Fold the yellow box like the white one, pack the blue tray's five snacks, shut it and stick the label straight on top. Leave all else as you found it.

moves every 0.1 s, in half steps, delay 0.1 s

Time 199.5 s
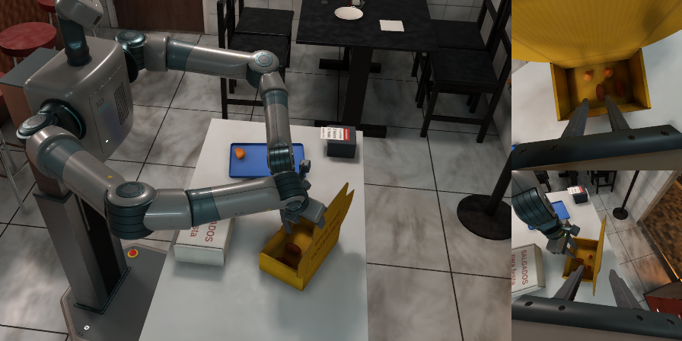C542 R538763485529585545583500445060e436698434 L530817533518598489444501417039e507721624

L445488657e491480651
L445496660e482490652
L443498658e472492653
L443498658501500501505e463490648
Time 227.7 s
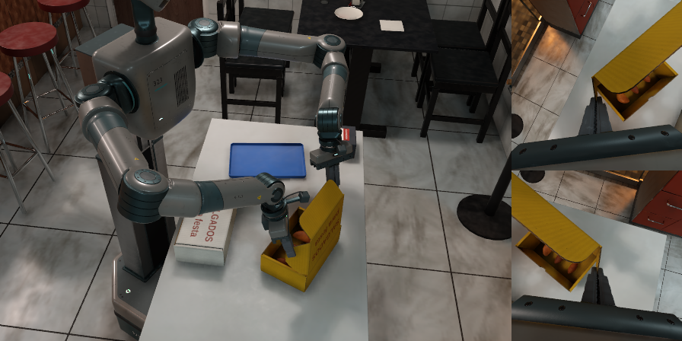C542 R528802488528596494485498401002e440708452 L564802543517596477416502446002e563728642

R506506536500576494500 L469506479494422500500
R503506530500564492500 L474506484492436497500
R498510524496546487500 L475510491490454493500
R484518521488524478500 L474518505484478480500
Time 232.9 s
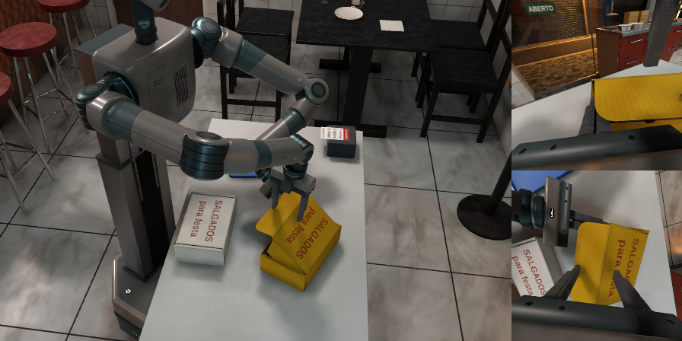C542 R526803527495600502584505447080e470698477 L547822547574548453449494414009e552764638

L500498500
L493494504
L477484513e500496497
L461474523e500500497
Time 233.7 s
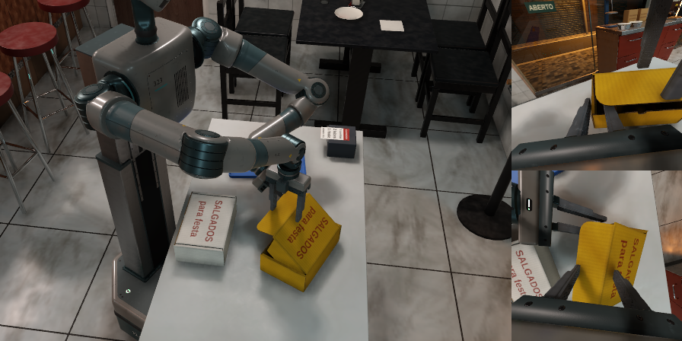C542 R525804528500600500584500447080e470697477 L540817552573550453449494414028e552764640

L563482556499512525500e537408630
L581484533499520542500e541372654
L582484505497526555500e530368654
L574486485497528561500e510394633
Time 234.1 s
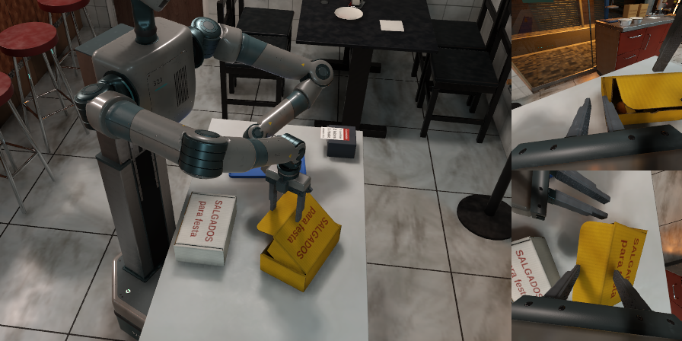C542 R525804528500600500585500447080e470697477 L548815560564558450445488417028e557752657

L564486472497528561487e500420599
L552486470496526551500
L538486470495522541500
L529492473496518534500e514434492
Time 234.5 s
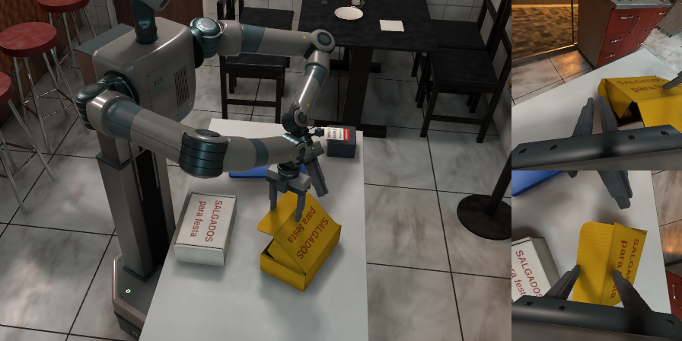C542 R525804528500600500585500447080e470697477 L561813557530574440440466428015e558734676

L526494475498516532500e518428475
L525496477499514531500e520424457
L523496475499514528492e518430447
L521500469499512525500e516450441
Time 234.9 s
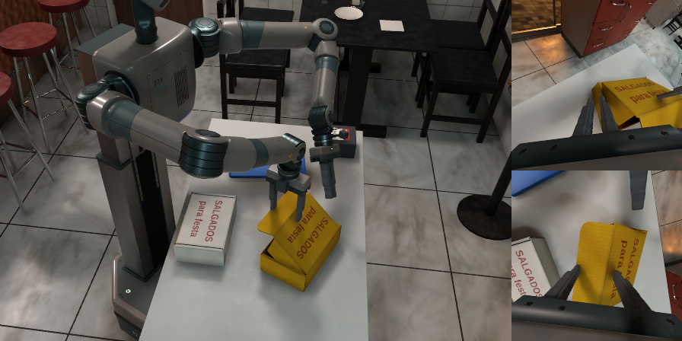C542 R525804528500600500584500447080e470697477 L566813553509577437441453434013e561722671

L518502464499510523500
L515506461498508521500
R497500500 L511506459499510520500
L508506459498510521500e500570467
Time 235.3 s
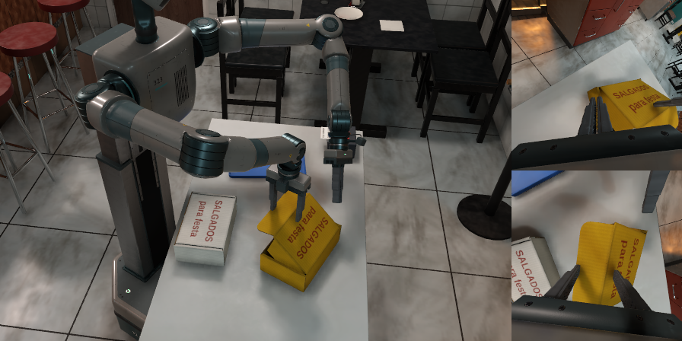C542 R525804528500600500585500447080e470697477 L570814547495577436444445438004e563721663

L510506461498512521500
L508510456498512524495
L507512444498514527500
L506518431498516532500
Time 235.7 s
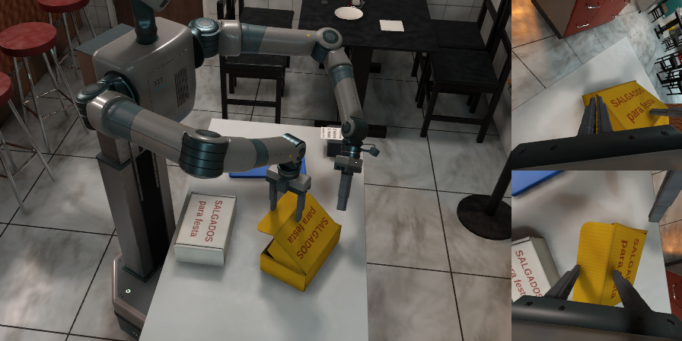C542 R525804528500600500585500447080e470697477 L573816540480575437448437442000e562733656

L505522421498516535500
L494528412498516532500
L475540397496514528500
L453548395498510521500
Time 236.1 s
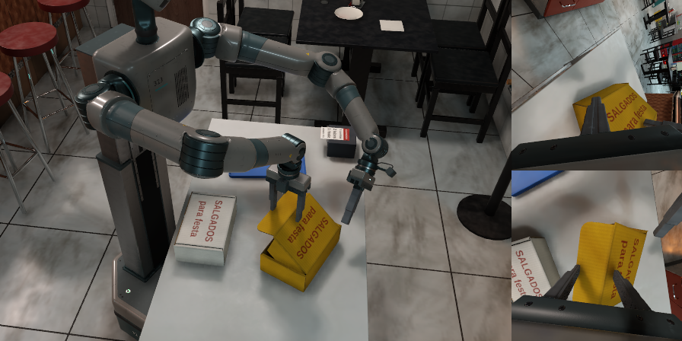C542 R525804528500600500584500447080e470697477 L574819528461569439456428447000e560744640

L443548413e458546383
L445534445
L457518480
L470506501
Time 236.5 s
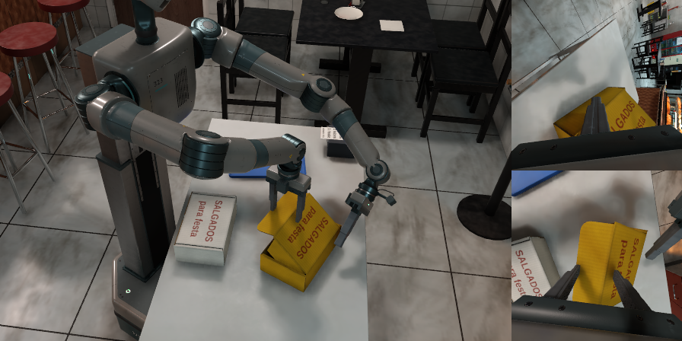C542 R525804528500600500584500447080e470697477 L565828512452564440460423450000e553753620

hold
L494498505
hold
hold
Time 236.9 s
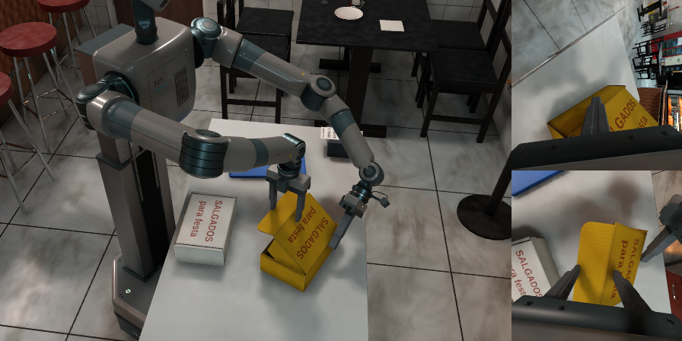C542 R525804528500600500585500447080e470697477 L562828513452564440460423450000e554753622

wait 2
L496496501
R496498501
L496496501
hold
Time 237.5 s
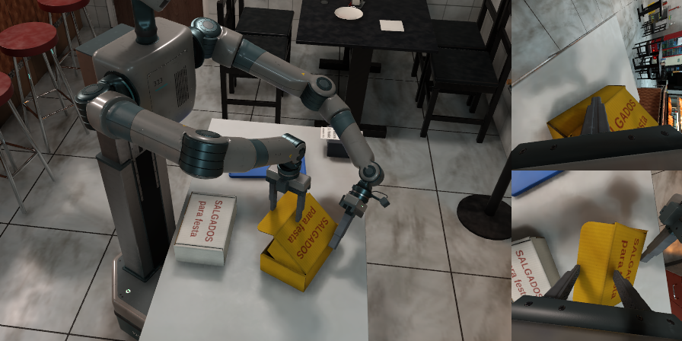C542 R525804528500600500584500447080e470697477 L562828513452564440460423450000e554753622

R497498500
hold
hold
R501510499486502480500
R506520497474504461500
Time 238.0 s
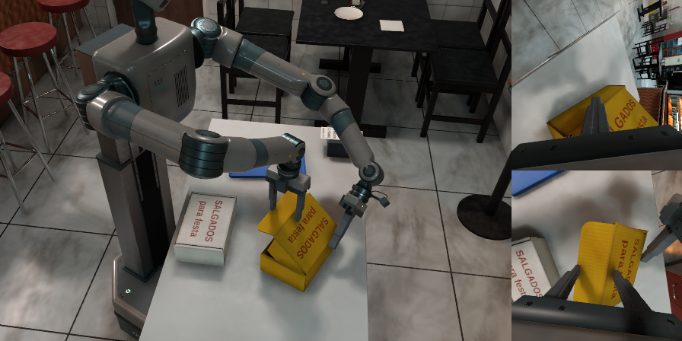C542 R525805528502600498584498446080e470697477 L562828513452564440460423450000e554753622

R507528496467502451500
R509528497472500455500
R516526493480500467500e522514523
R520526489487500477500 L497498500
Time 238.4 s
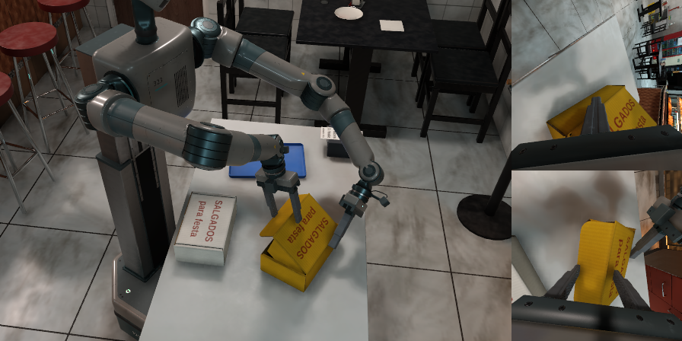C542 R527809527525595483580469448080e472694480 L562828513453564440460423450000e554753622

R526524484
R526522481499500499500e502534493
R525520482504500504500e493542481
R520520484507500507500e491546479
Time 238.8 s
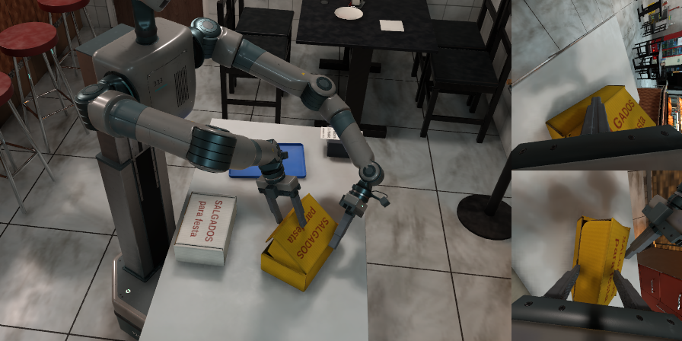C542 R532813524530593480578464449080e474699481 L563828513453564440460423450000e554753622

R513530488508500512500
R507538493509500516500
R501536499508500514500
R499526501507500510500
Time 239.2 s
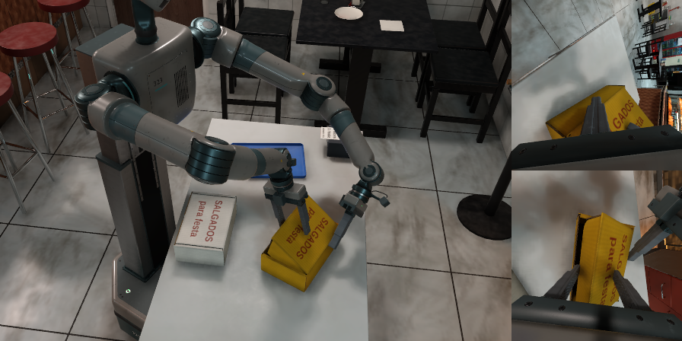C542 R534819523522596485581473447081e473705480 L563828513453564440460423450000e554753622

R494520503508500512500
R493516504512500516500
R494512503511500514500
hold
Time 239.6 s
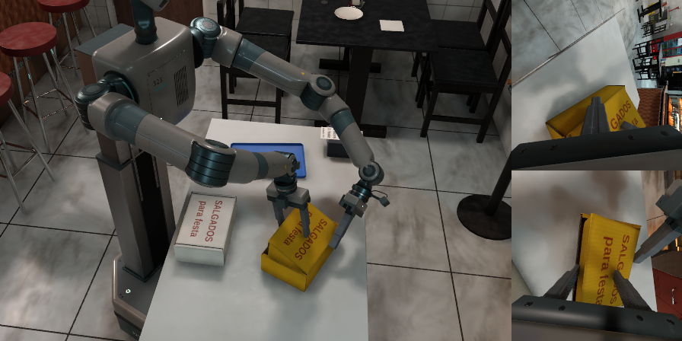C542 R533821523516598490582481446080e473707479 L563828513453564439460423450000e554753622

hold
hold
hold
R491510505505500509513
R486514511511500517500
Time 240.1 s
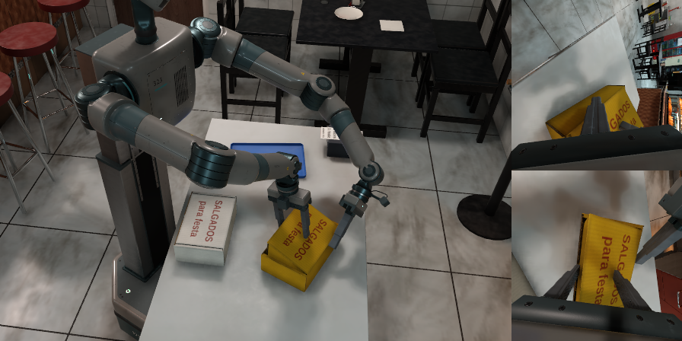C542 R533821523515598490582482446080e473707479 L563828513453564440460423450000e554753622

R486518511515500522500
R488514511515500522500
R490516507515500522500
R491514505514500520500
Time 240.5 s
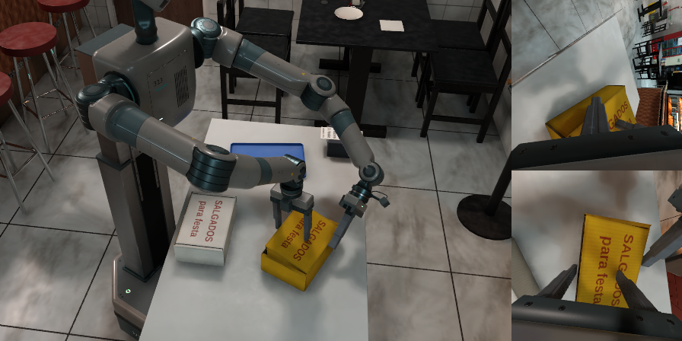C542 R531823524505600496583494445094e473711479 L562828513452564440460423450000e554753622

R494514505514500517500e508534509
R496510504510500513500
R496506504507500510500
R496504504504498507500
